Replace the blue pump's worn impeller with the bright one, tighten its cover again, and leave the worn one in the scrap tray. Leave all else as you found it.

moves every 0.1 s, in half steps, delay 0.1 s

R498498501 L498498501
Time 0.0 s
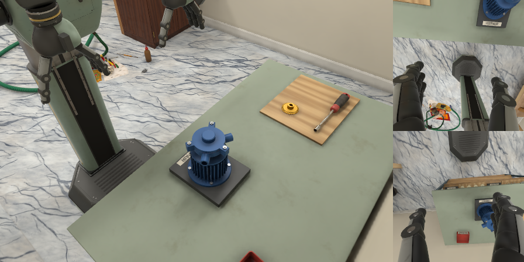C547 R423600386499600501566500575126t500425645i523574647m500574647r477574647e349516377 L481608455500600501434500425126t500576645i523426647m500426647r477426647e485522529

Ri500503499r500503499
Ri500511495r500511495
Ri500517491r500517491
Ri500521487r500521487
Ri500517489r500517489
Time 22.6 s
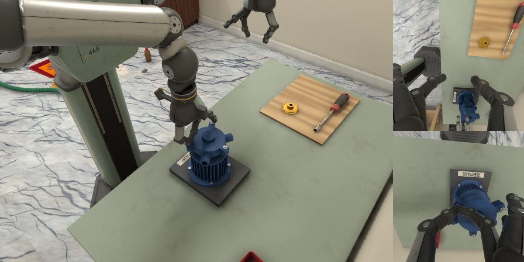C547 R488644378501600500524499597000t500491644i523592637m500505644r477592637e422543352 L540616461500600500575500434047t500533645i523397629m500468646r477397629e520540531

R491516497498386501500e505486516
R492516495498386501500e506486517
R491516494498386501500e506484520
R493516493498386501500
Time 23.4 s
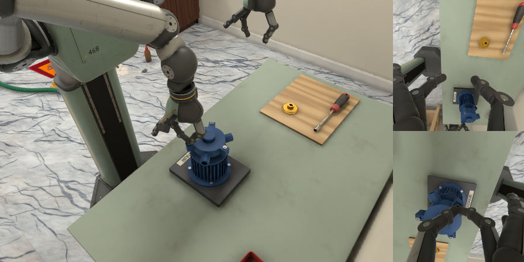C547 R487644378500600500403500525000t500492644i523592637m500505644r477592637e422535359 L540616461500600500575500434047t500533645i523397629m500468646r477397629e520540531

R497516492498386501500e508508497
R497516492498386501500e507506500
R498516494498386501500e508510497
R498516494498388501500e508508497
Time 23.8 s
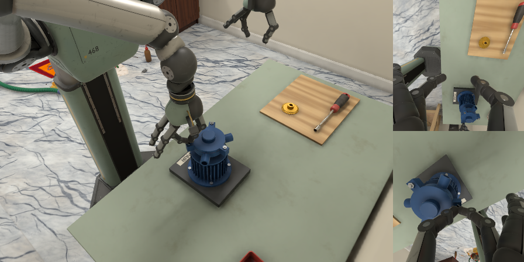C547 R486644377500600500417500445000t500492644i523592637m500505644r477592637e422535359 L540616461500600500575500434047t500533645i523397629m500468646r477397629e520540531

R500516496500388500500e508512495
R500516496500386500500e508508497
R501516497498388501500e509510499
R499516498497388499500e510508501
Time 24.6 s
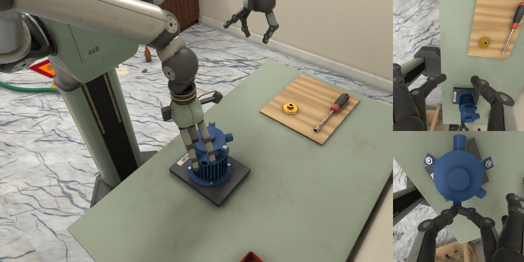C547 R487644377500600500559500420000t500491644i523592637m500505644r477592637e422533362 L540616461500600500575500434047t500533645i523397629m500468646r477397629e520540531

hold
hold
R497502499
R497490499500506500500
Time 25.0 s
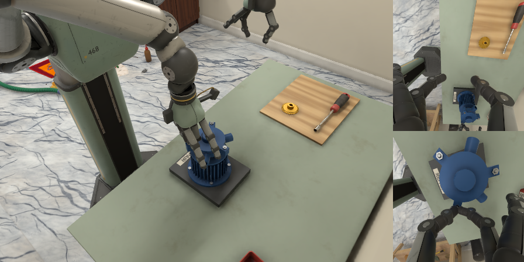C547 R487644377500600500561500420000t500491644i523592637m500504644r477592637e422532362 L540616461500600500575500434047t500533645i523397629m500468646r477397629e520540531

R497488499500544500500m500493498
R494492502500586500500t500506498i500499501m500492497r500499501
R493496500500606500500t500507497i500498502m500490496r500498502
R494498499502610499500t500508497i500496503m500489496r500496503
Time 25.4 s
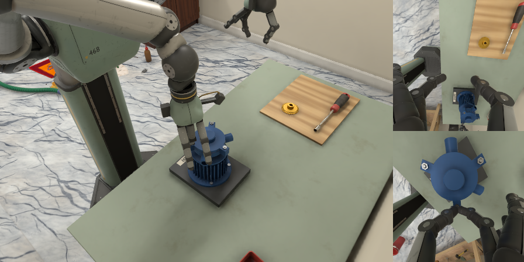C547 R487642377500600500511500401000t500491645i523591638m500504645r477591638e421535358 L540616461500600500575500434047t500533645i523397629m500468646r477397629e520540531

R496500500502610499500t500509496i500495503m500488495r500495503e501522480
R496502500500612500500t500510496m500487494
R497500502500594500500t500511495i500496502m500486493r500496502
R497498502500548500500t500508496i500493504m500490495r500493504
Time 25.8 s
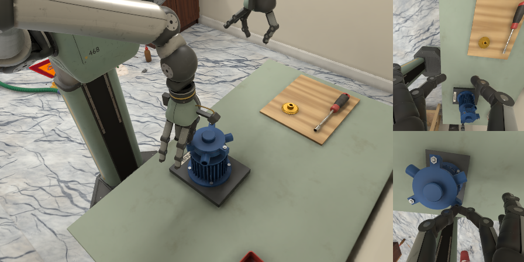C547 R487642377500600500438500421000t500492645i523586641m500504646r477586641e421540354 L540616460500600500575500434047t500533645i523397629m500468646r477397629e520540531

R497498499500514500500t500502499i500493504m500498499r500493504
Ri500499500r500499501
R497498499t500502499i500505497m500498499r500505497
R497498499500490500500i500507496r500507496
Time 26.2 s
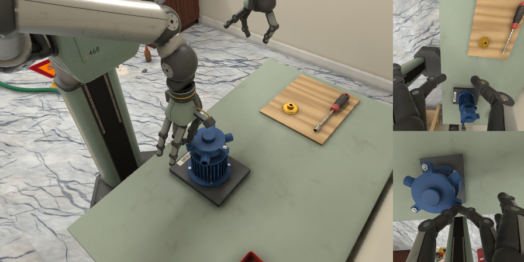C547 R487642377500600500433500425000t500491645i523583643m500505646r477583643e421540354 L540616460500600500575500434047t500533645i523397629m500468646r477397629e520540531

R496500500500476500500i500507496r500506496
R497502502499504498500r500504497
R497500502501560497500i500503498r500503498
R497500502502598499500i500502499
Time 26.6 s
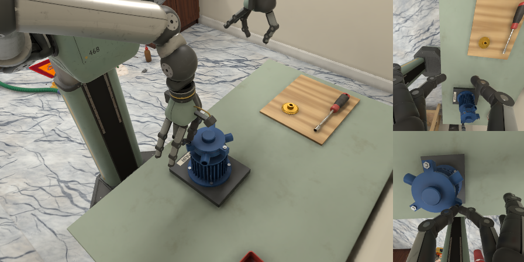C547 R486642377500600500419500441000t500491645i523589639m500505646r477589639e421541353 L540616461500600500575500434047t500533645i523397629m500468646r477397629e520540531

R496500500503610501500r500502499
R496500500500612500500e507520488
R497500502500610500500
R498500504500610500500
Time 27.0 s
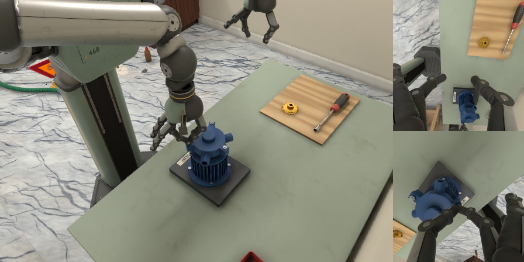C547 R486643377500600500400500509000t500491645i523591638m500505646r477591638e422546350 L540616460500600500575500434047t500533645i523397629m500468646r477397629e520540531

R498500501502612499500e505522490
R498500501502610499500e503508498
R497498499502610499500e504500502
R498498501500610500500
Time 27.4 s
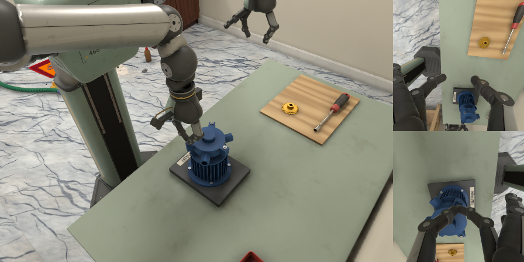C547 R487643378500600500440500580000t500491645i523591638m500505646r477591638e422548348 L540616460500600500575500434047t500533645i523397629m500468646r477397629e520540531

R498498501500612500500t500502499e504500502
R498500501502610499500e502498503
R498498501502610499500e502498503
R497500499502610499500e502500503
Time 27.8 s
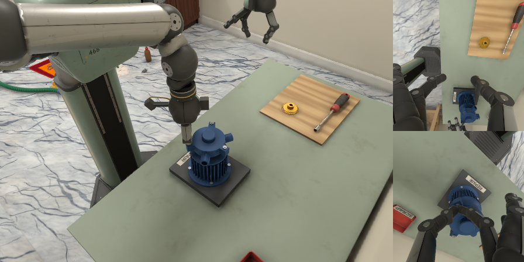C547 R487643378500600500519500598000t500491645i523591638m500505646r477591638e422548349 L540616461500600500575500434047t500533645i523397629m500468646r477397629e520540531

R499500498502612499500
R499498498502612499500e504502502
R499498498502612499500e504498502
R497498499500610500500e504504500
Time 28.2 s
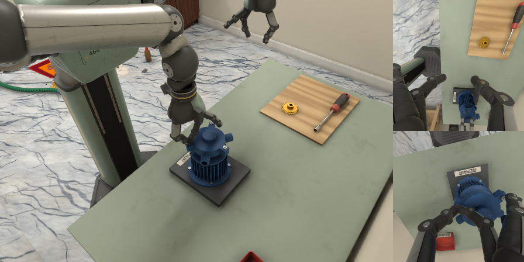C547 R487643377500600500586500551000t500491645i523591638m500505646r477591638e422548349 L540616460500600500575500434047t500533645i523397629m500468646r477397629e520540531

R496500498502610499500e500500500
R496500498502610499500
R496500498502610499500e503514493
R497508499502582499500
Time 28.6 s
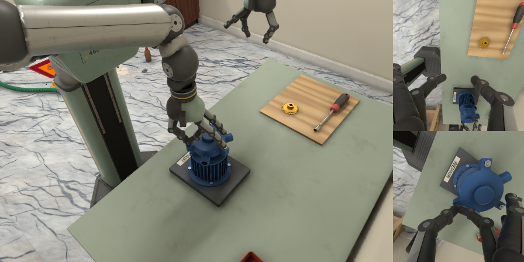C547 R487643377500600500593500464000t500491645i523591638m500505646r477591638e423550348 L540616460500600500575500434047t500533645i523397629m500468646r477397629e520540531

R497518499500538500500
R496520500500480500500m500498499
R494518502498426501500t500507497m500492497
R495518503499396503500t500512494i500497502m500485493r500496503e508490512
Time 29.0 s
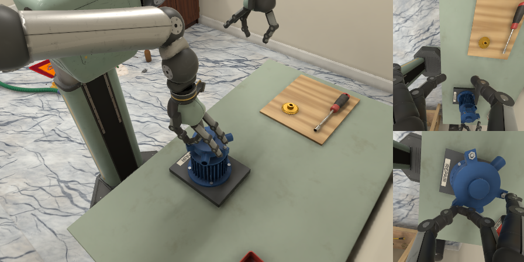C547 R488644377501600500598499479000t500491644i523591638m500505644r477591638e423550347 L540616461500600500575500434047t500533645i523397629m500468646r477397629e520540531

R495518503499388503500i500494504m500484493r500493504e505484516
R494516502499386503500t500512495i500493504r500493504e504492509
R494516502498384501500i500494503r500494504
R493516500498384501500t500509497m500488496r500495503
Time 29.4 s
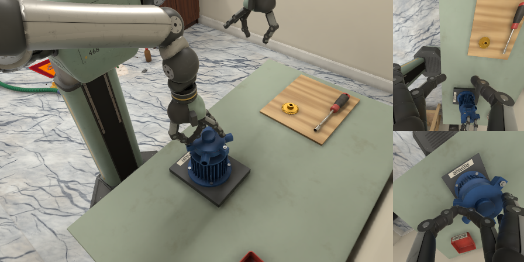C547 R488644378501600500581500558000t500492644i523584642m500504643r477584642e423546350 L540616461500600500575500434047t500533645i523397629m500468646r477397629e520540531

R493516500499386503500t500505499i500499500m500494500r500499500
R493516500499386503500i500504498r500504497e504484514
R492516498498388501500i500507496r500507496e503482515
R492516498498388501500t500502501i500520487m500506503r500520486e503484515
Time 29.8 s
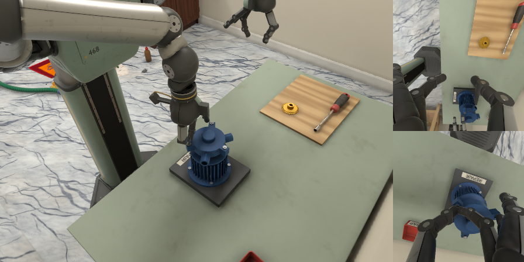C547 R487644378501600500513500599000t500491645i523586641m500504644r477586641e422541353 L540616461500600500575500434047t500533645i523397629m500468646r477397629e520540531

R492516495498386501500t500501499m500501501r500517488e504486517
R492516495499386503500t500505498i500508494m500497499r500509494e505484518
R492516495499386503500r500499501e507484519
R492516495498386501500i500498502m500496500r500495504e506484520
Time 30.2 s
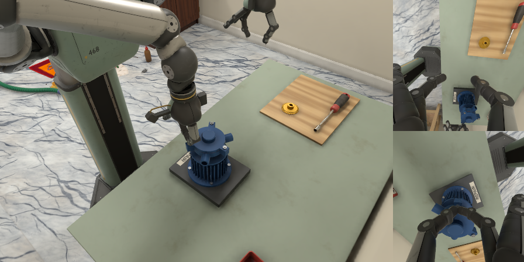C547 R487644378500600500434500575000t500491644i523597634m500505643r477600632e422536358 L540616461500600500575500434047t500533645i523397629m500468646r477397629e520540531

R494514494498388501500r500497502e505494511
R494514494498386501500i500501499r500497502e507504503
R496514493498386501500r500496503e506508498
R496514493498386501500e506506498
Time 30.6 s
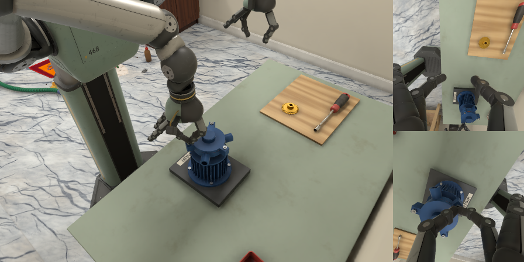C547 R487644378501600500400500503000t500491644i523597634m500504643r477595635e421535359 L540616461500600500575500434047t500533645i523397629m500468646r477397629e520540531

R497514495498386501500i500498501e508508497
R497514495498386501500i500497502e509506499
R498514494498388501500i500496502e508512495
R500514496498388501500i500497502e509508499
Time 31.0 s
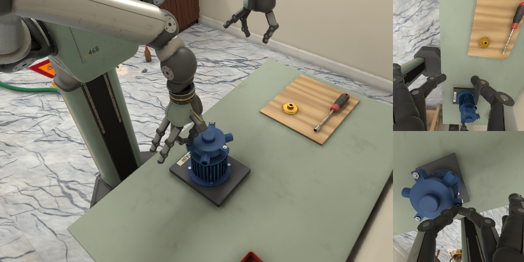C547 R486644377500600500431500428000t500491644i523594636m500504643r477593637e422535359 L540616461500600500575500434047t500533645i523397629m500468646r477397629e520540531

R500514496498386501500e507504503
R500514496498388501500e508510497
R499514498498386501500e509506499
R499514498500386500500e509496511
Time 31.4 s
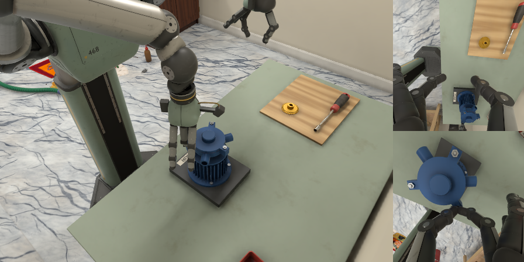C547 R487644377500600500506500400000t500491644i523592637m500504643r477592637e422535359 L540616461500600500575500434047t500533645i523397629m500468646r477397629e520540531

R499514498500386500500e510488522
R499514498498414501500
R497514499498458501500m500496500
Rt500506498i500499501m500495499r500498501
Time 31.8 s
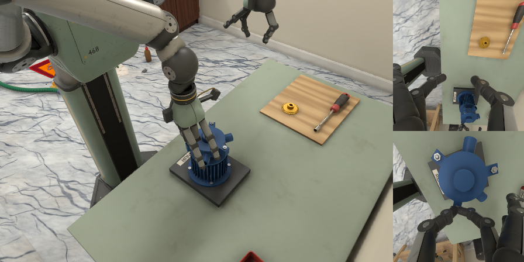C547 R487644377500600500561500421000t500491644i523592637m500504643r477592637e422532363 L540616461500600500575500434047t500533645i523397629m500468646r477397629e520540531

Ri500497502m500494498r500497502
Rt500507497i500496503m500492498r500496502
R497506499t500508496i500495503m500491497r500496503
R497492499t500509496i500496503m500490496r500495503
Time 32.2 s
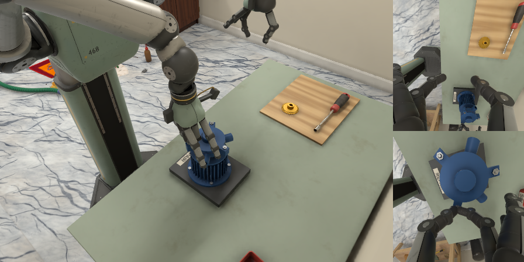C547 R487644377500600500561500421000t500491644i523589640m500504644r477589640e422531363 L540616461500600500575500434047t500533645i523397629m500468646r477397629e520540531

R497486499500528500500t500510496i500496502m500489496r500495503
R496490500502572499500t500510495i500496502m500487494r500497502
R493496500502600499500t500511495m500486493r500496502
R493498500500610500500i500496502m500485493r500496502
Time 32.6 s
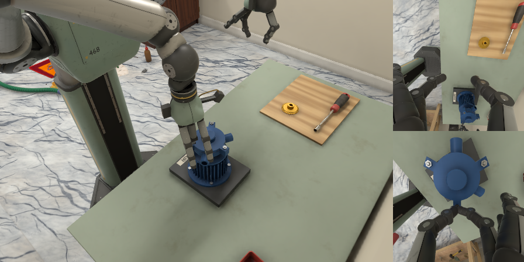C547 R487642377500600500520500402000t500491644i523584642m500504644r477584642e421534360 L540616460500600500575500434047t500533645i523397629m500468646r477397629e520540531

R496498500500612500500t500511495i500495502r500497501
R497500502502610499500i500495502r500497501e504522481
R497500502502610499500r500497501
R496500500500612500500t500509496i500495502m500490495r500494503
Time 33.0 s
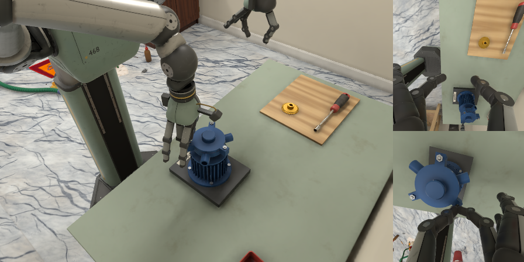C547 R487642377500600500441500419000t500491644i523579644m500504645r477580644e421538355 L540616460500600500575500434047t500533645i523397629m500468646r477397629e520540531

R496500500500612500500t500501499i500494503m500501500r500493503
R497500502500610500500i500502499r500502499e505522485
R497500502502610499500t500501499i500509496r500508496
R497500502502610499500i500512494r500512494
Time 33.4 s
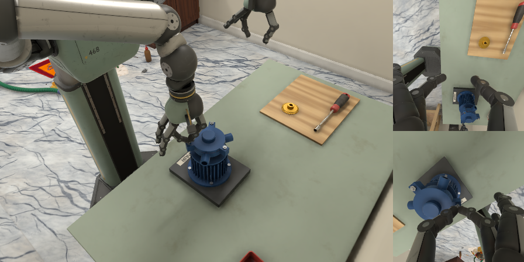C547 R487642377500600500401500489000t500490644i523579645m500506645r477579645e421543351 L540616460500600500575500434047t500533645i523397629m500468646r477397629e520540531

R496500500500612500500i500510495r500510495e507522488
R497500502500610500500i500507496r500507496
R499500503500610500500
R498500501502612499500r500503498e505510497
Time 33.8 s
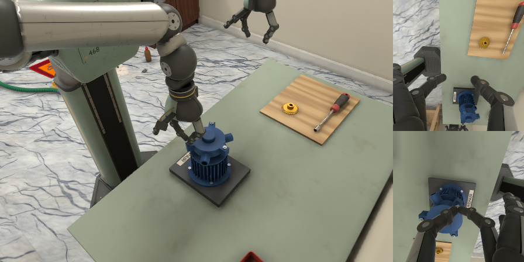C547 R487642378500600500432500574000t500490644i523589639m500506645r477589639e422548348 L540616460500600500575500434047t500533645i523397629m500468646r477397629e520540531

R498500501502612499500t500502499i500502499m500498499e502498503
R498498501502610499500
R497498499502612499500m500498500e504500502
R499500498502612499500e503496505
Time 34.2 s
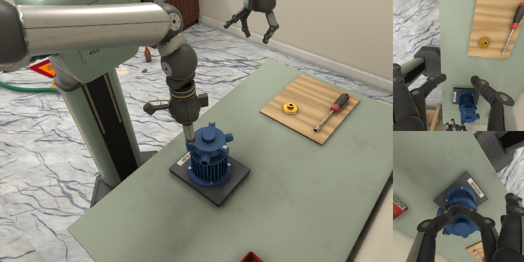C547 R487642378500600500499500600000t500490644i523591638m500506645r477590638e422548348 L540616460500600500575500434047t500533645i523397629m500468646r477397629e520540531

R498500501500610500500t500503500m500497500e505498504
R497500499501612502500m500497499e505502504
R499498498502612499500t500503499
R499498498502610499500e500500500
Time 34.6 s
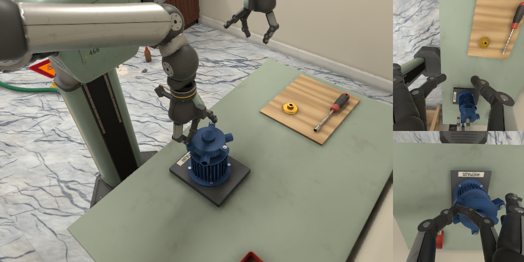C547 R487642378500600500573500568000t500491645i523591638m500505646r477590638e422549348 L540616461500600500575500434047t500533645i523397629m500468646r477397629e520540531

R497500499502610499500t500503499e501496502
R497500499500610500500t500503499e503504498
R496500498500612500500e503502501
R496500498502610499500e501504497
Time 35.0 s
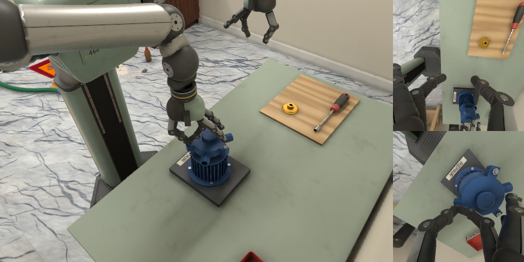C547 R487643377500600500600500492000t500491645i523591638m500505646r477590638e423548349 L540616460500600500575500434047t500533645i523397629m500468646r477397629e520540531

R496506500502582499500
R496518500500538500500
R497520499500480500500
R496518500500426500500t500505498i500501499m500494499r500501499e505496508
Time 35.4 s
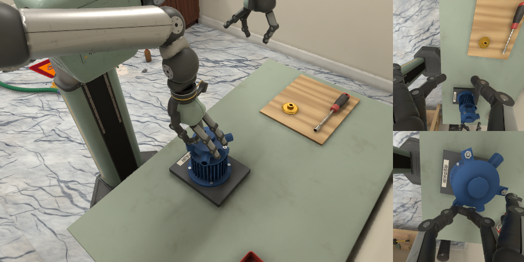C547 R487644377501600500595499470000t500491645i523591638m500505644r477590638e423550348 L540616461500600500575500434047t500533645i523397629m500468646r477397629e520540531

R496516500498396501500t500510496i500498501m500488496r500499501e503486512
R496516500498388501500t500512494i500495503m500484493r500494503e505494508
R494516502499386503500i500493504r500493504
R494516502499386503500i500493504r500493504
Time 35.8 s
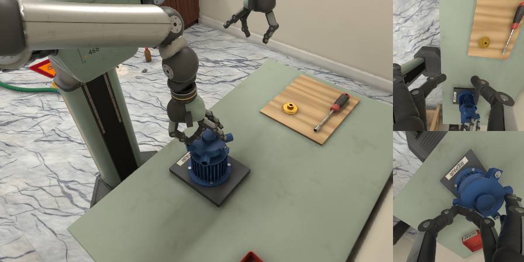C547 R488644377501600500592499539000t500492644i523587640m500504644r477586641e423546350 L540616461500600500575500434047t500533645i523397629m500468646r477397629e520540531

R493516500498384501500i500493504r500494503
R493516500498386501500i500494503r500494503e503484515
R493516500498386501500i500495502e502482518
R492516498499386503500r500497502e504484517
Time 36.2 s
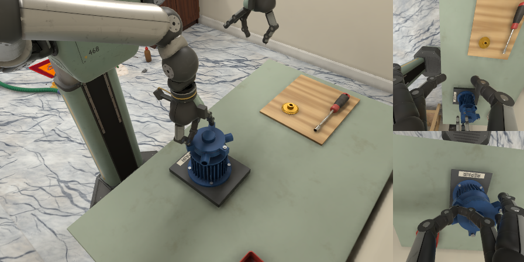C547 R487644378501600500533500595000t500492644i523580644m500504643r477580644e422541353 L540616461500600500575500434047t500533645i523397629m500468646r477397629e520540531

R493516497499386503500i500498501m500485494e504484517
R493516497498386501500e504484517
R492516495498386501500e505484518
R494514494498388501500r500499500e506486520
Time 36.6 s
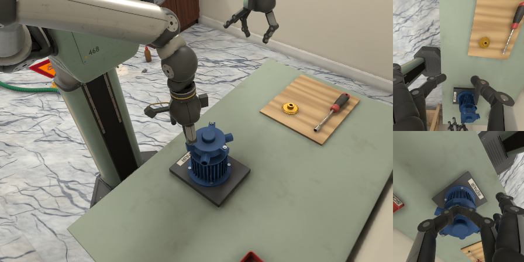C547 R487644378501600500452500588000t500492644i523578645m500504643r477578645e422536358 L540616461500600500575500434047t500533645i523397629m500468646r477397629e520540531

R494516494498386501500e506494510
R494516494498386501500e507502503
R496516493498386501500e506508498
R497514495498386501500e506508498
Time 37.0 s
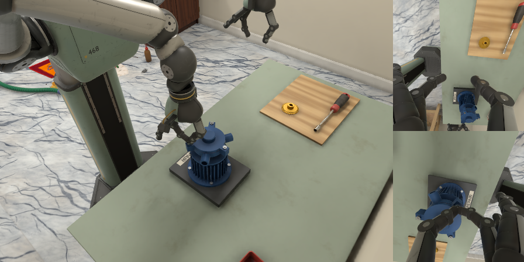C547 R487644378501600500401501513000t500492644i523578645m500504643r477577645e421535359 L540616461500600500575500434047t500533645i523397629m500468646r477397629e520540531

R497514495498388501500e508508497
R497516495498386501500e509506499
R497516495498386501500e509508499
R498514497498386501500e509508499
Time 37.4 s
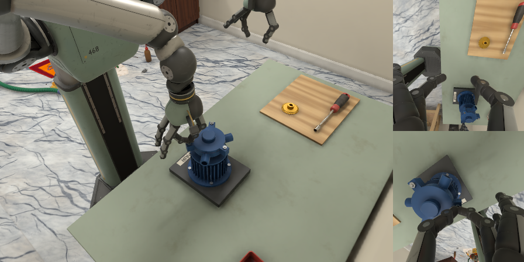C547 R487644377501600500418501443000t500492644i523578645m500504643r477577645e421534359 L540616461500600500575500434047t500533645i523397629m500468646r477397629e520540531

R498514497498388501500e510508501
R498514497498386501500e508514495
R498514497498386501500e509508499
R499514498498386501500
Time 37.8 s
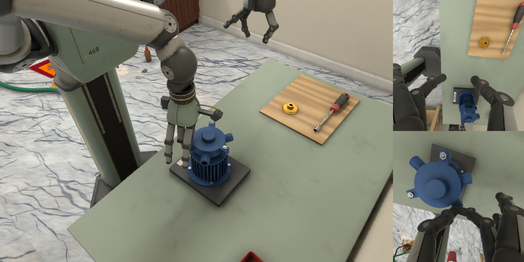C547 R487644377500600500486500401000t500492644i523578645m500503643r477577645e421535359 L540616461500600500575500434047t500533645i523397629m500468646r477397629e520540531

R499514498498386501500
R499514498498386501500
R497514499498416501500
R496514498500460500500
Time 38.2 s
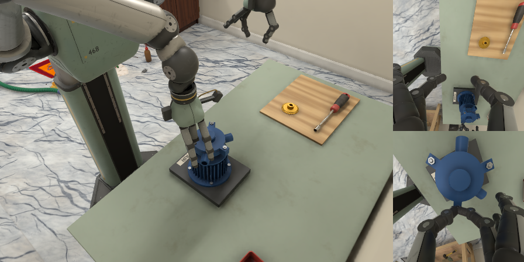C547 R487644377500600500560500420000t500492644i523578645m500503644r477577645e422531364 L540616461500600500575500434047t500533645i523397629m500468646r477397629e520540531

hold
hold
R496500498
R496488498500506500500
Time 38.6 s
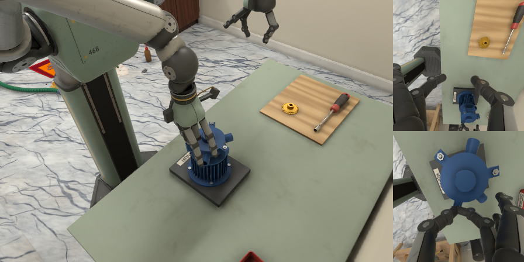C547 R487643377500600501561500421000t500491644i523578645m500504644r477577645e422531364 L540616461500600500575500434047t500533645i523397629m500468646r477397629e520540531

R496488498500544500500t500512495
R494492502500586500500
R494496502500608500500
R496498500500610500500m500485492e501520480
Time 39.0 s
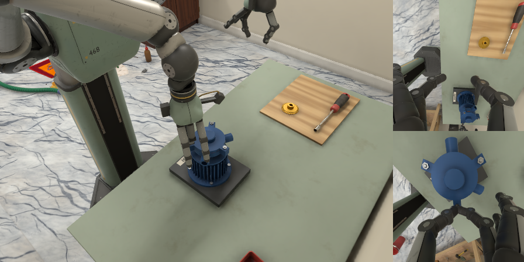C547 R487642377500600500512500401000t500492644i523578645m500504645r477577645e421533360 L540616460500600500575500434047t500533645i523397629m500468646r477397629e520540531

R497500499502610499500
R496500500502610499500
R496500500500610500500
R496500500500612500500t500506497i500494502m500493497r500494502e506520484
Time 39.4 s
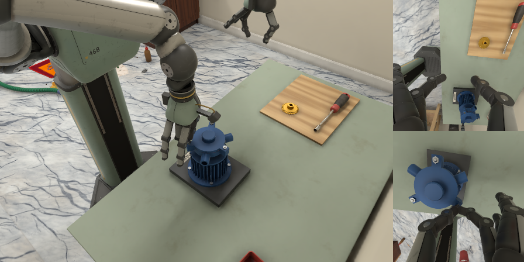C547 R487642377500600500435500424000t500492644i523578645m500504645r477577645e421538355 L540616460500600500575500434047t500533645i523397629m500468646r477397629e520540531

R497500502500612500500t500501499i500499500m500499500r500499501
R495500503500610500500i500506497m500499500r500506498
R497500502502610499500i500511495m500499500r500511495
R497500502502610499500t500502499i500511495m500499499r500511494e505522485
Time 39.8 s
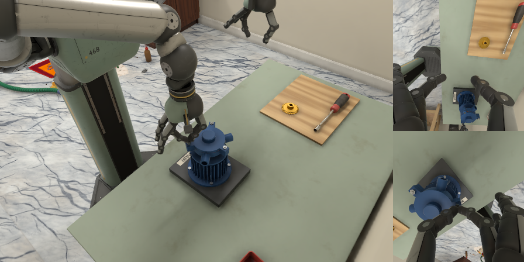C547 R486642377500600501400500508000t500490645i523583643m500505646r477582643e421543351 L540616461500600500575500434047t500533645i523397629m500468646r477397629e520540531

R497500502500610500500i500508496r500508495
R499498503500612500500i500505497r500506497
R498500501502610499500i500504498
R498500501502610499500r500502499e507520493
